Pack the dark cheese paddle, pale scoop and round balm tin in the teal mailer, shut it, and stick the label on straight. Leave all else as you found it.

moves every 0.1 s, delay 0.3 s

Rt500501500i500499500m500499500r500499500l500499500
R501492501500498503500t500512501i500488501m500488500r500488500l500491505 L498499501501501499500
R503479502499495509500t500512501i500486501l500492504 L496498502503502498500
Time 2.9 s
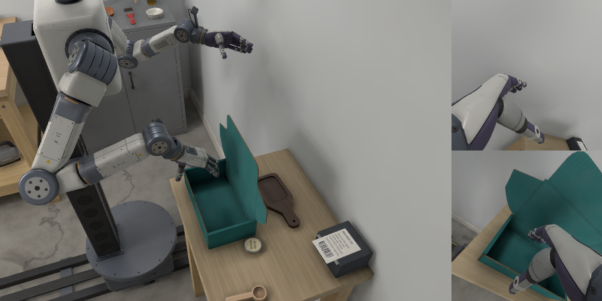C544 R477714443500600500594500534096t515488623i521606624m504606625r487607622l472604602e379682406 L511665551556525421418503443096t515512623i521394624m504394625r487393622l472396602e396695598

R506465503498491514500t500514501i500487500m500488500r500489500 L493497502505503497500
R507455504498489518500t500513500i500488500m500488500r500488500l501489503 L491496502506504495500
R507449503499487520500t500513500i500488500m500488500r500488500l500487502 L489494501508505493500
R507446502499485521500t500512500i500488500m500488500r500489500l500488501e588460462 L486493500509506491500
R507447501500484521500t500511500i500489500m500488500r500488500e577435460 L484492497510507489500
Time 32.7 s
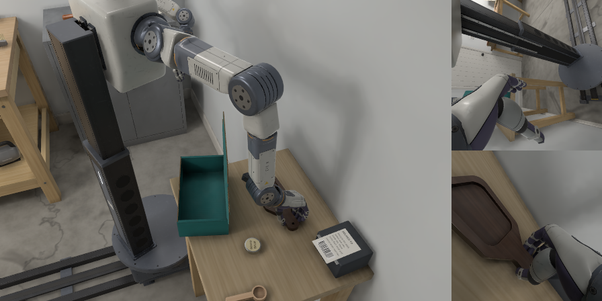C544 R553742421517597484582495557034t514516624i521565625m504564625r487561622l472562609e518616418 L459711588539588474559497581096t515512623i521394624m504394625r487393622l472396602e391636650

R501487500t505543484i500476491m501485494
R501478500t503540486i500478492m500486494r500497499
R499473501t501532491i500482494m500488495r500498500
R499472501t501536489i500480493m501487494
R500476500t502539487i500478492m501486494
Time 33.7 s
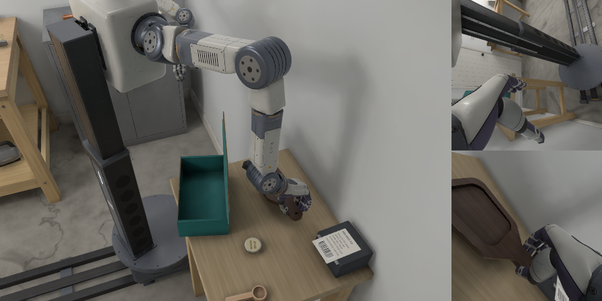C544 R553728421518597484582495557032t515518624i520566626m504564626r488559621l472559609e521602424 L459711588539588474559497581096t515512623i521394624m504394625r487393622l472396602e391636650

R502491491500498500500
R506481480500495499500
R509472469499491498500
R509469462498489497500
R508469456498487497500
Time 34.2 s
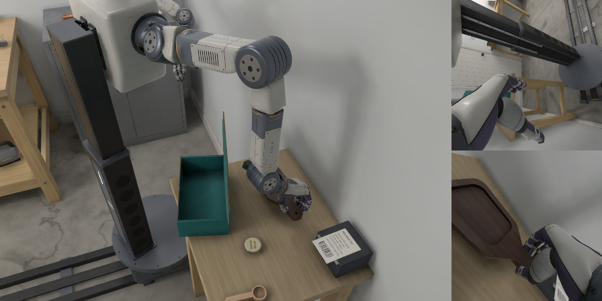C544 R553727420518597484582495558032t515518624i519566626m504564626r487559621l472559609e521602425 L460711588539588474559497581096t515512623i521394624m504394625r487393622l472396602e391636650

R506474453497486497500t501543484e502506500
R502482449496483498500
R498490448495481498500
R491503448495480499500
R483513450494479500500
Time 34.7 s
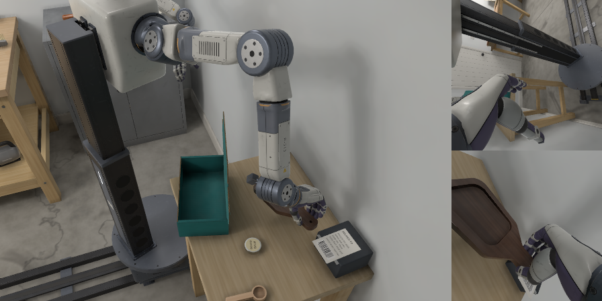C544 R558712400526595485568493573032t515518624i519566626m504564626r487559621l472559609e522598427 L460711588539588474559497581096t515512623i521394624m504394625r487393622l472396602e391636650

R473519455494478502500
R465520462495479503500
R457514472497483505500
R451505479499488507500
R447495486502495507500
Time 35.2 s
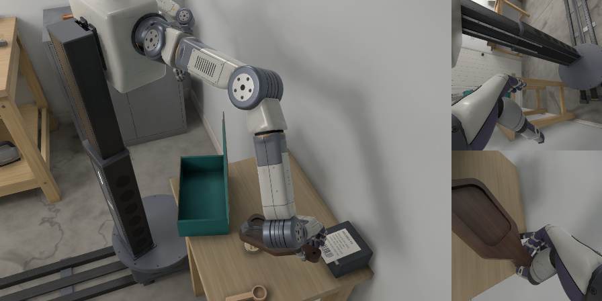C544 R552714374532594487536501593032t514518624i519565626m504564626r487559621l472559609e516617416 L460711588539588474559497581096t515512623i521394624m504394625r487393622l472396602e391636650

R446489493504501507500t501543484
R445486499505506506500
R446486503506510506500
R445488509506514505500
R447491514506517504500
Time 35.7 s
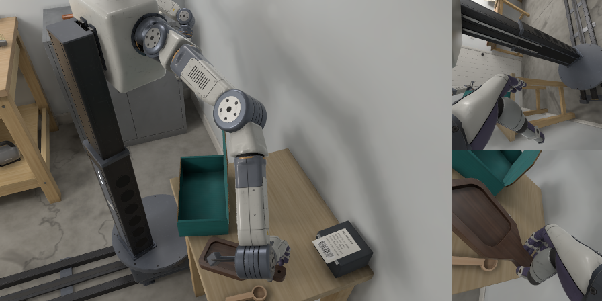C544 R529717364525597492519503598032t514518624i519566626m504564626r487559621l472559609e509627410 L460711588539588474559497581096t515512623i521394624m504394625r487393622l472396602e391636650

R450494522505520503500
R453498529504523502500
R459501538503526501500
R466503545502526500500
R475504551501526500500
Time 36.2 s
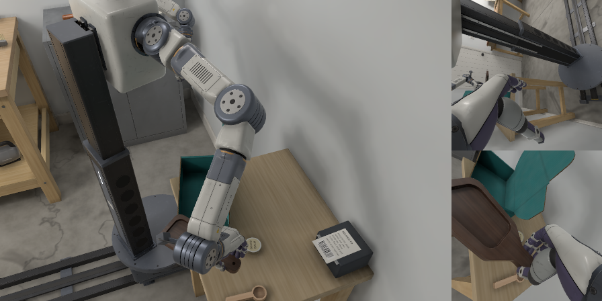C544 R500711368516599497541496591032t512518624i519565626m504564626r487560622l472559609e509625410 L460711588539588475559497581096t515512623i521394624m504394625r487393622l472396602e391636650

R483504556499526500500
R491503558498525499500
R497501558497523499500
R502499555497520500500m501483492
R506498549498517500500
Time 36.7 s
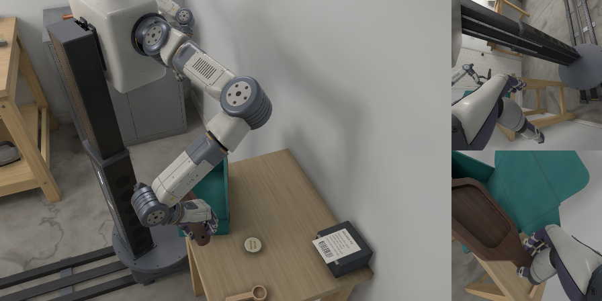C544 R481712393514599491580494559032t512518624i519565626m504565626r487560622l472559609e513621413 L459711588539588475559497581096t515512623i521394624m504394625r487393622l472396602e391636650

R506498540498514500500
R504499528499510500500
R502499515
hold
Rt504542485
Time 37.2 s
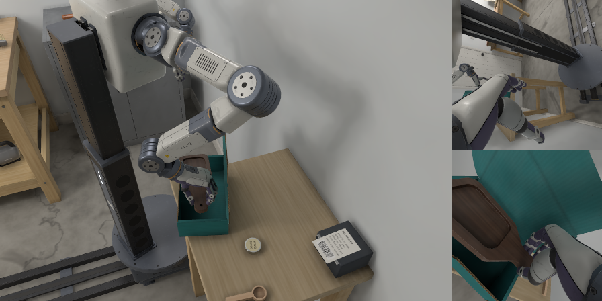C544 R482712419511597480596495528032t512518624i519565626m505564626r487560622l472559609e517617417 L460711588539588475559497581096t515512623i521394624m504394625r487393622l472396602e391636650

hold
hold
R500512501500502500500
R501524502500504500500
R501533502501505499500
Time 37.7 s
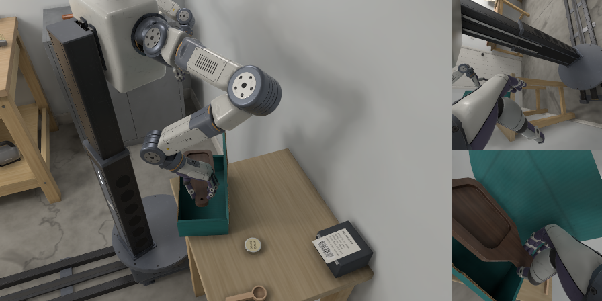C544 R483712423510597480597495525032t512518624i519565626m505564626r487560622l472559609e517616417 L460711588539588474559497581096t515512623i521394624m504394625r487393622l472396602e391636650

R501535501501504500500
R501535501500503500500
R500531501
R500525501
R500519500
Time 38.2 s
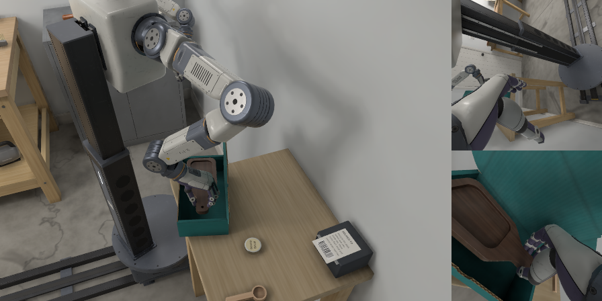C544 R483722423510597479598494519032t512518624i519565626m505564626r487560622l472559609e512624413 L460711588539588474559497581096t515512623i521394624m504394625r487393622l472396602e391636650

R500514500
R500511500
R500511500
R500510500t503533491i501482493m500487494r500497499
R500506500t501512498i501494498m500495498r500499500
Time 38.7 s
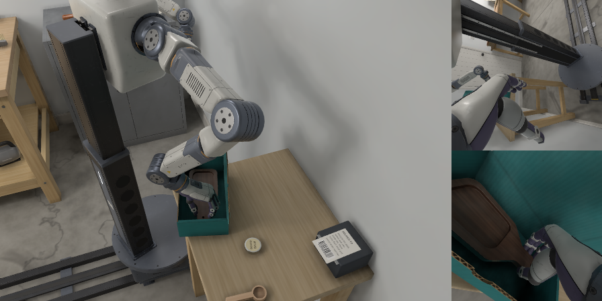C544 R483737423509597479598495518032t512518624i519565626m505564626r487560622l472559609e507632410 L460711588539588474559497581096t515512623i521394624m504394625r487393622l472396602e391636650

Rt500499500i499501500m500501500r500501500l500501500
Rt500498499i499503500m500504500r500504500l500504500
Rt500496499i499505500m500505500r500506500l500506500
Rt501490499i500516499m500518499r499523500l500521500
R500500500t502491500i501516500r500519500l500518501
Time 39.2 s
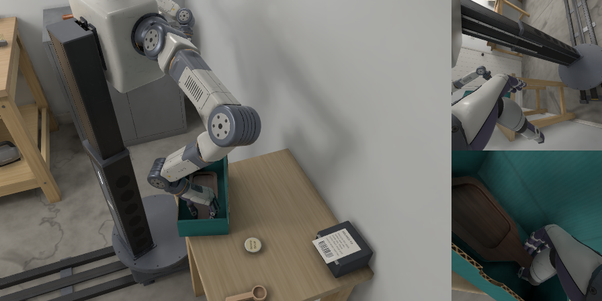C544 R483741423509597479598495518035t513516624i520566626m505565626r487560621l472559609e506635409 L460711588539588474559497581096t515512623i521394624m504394625r487393622l472396602e391636650

Rt502497501i501510500m500511499r500514500l500514500
Rt501502501l501507499
Rm499500500l500505499
Rt500502500
hold
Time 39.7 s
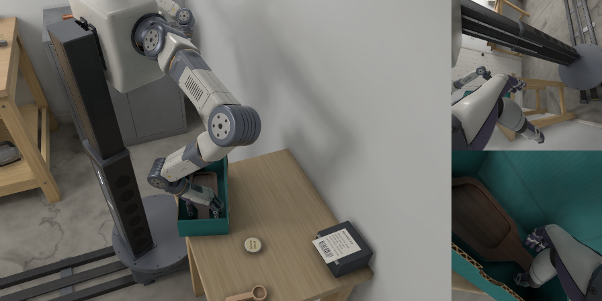C544 R483741423509597479598495518062t515506624i520583625m505584626r487582622l472581610e506635409 L460711588539588474559497581096t515512623i521394624m504394625r487393622l472396602e391636650

R500499500t500501500
R500490500
R500479500
R500469500
R500464500
R500463500
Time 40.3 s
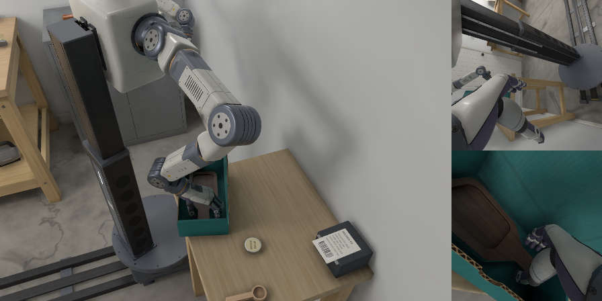C544 R483740423509597479598495518059t515510624i520583625m504584625r487584622l472586609e506634409 L460711588539588474559497581096t515512623i521394624m504394625r487393622l472396602e391636650

R500465500
R500472500
R500479500
R500489500
hold
